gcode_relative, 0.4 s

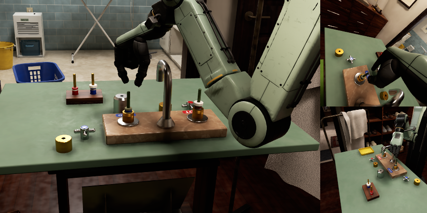R 541 87 964, 0 0 -100, 93 37 -1, 9, tips 20 36 148, 21 77 150, 8 53 90, -13 48 79. Base. Camera -271 558 1278, 76 -53 -39, -56 -83 4

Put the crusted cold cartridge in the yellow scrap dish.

G91 G1 X0.8 Y2.7 Z-1.0 A0.0 B0.0 C0.0 S9.5
M100 (base) -0.2 -0.1 0.0
